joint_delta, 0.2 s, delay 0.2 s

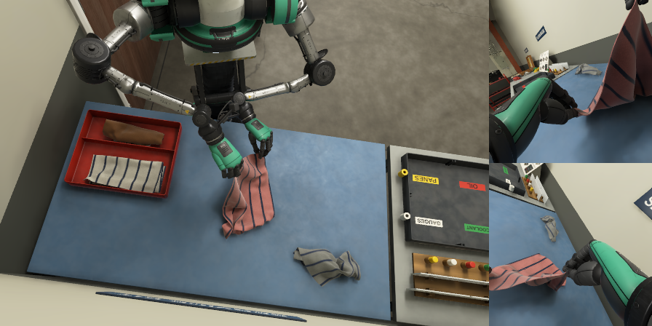R joints 112 41 -113 108 58 -40 59, 545 -39 1069, 19 10 -98, 86 46 21, 0, tips 13 47 123, 22 51 126, 4 50 125, -13 47 122, -27 49 109. L joints 47 32 -86 116 -20 -106 119, 451 83 922, 56 3 -83, -65 -60 -47, 0, tips 15 -38 126, 20 -52 126, 4 -51 127, -12 -47 122, -27 -49 109. Torso joints 326. Base. Camera 896 -146 2083, -34 13 -93, 19 98 7

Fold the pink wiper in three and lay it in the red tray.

R508535491481530546435500t504517493i498488495m501494497r500500500l500500500 L544521544556587484404500t502474489i499514494m501509495r500500500l500500500 B500500500
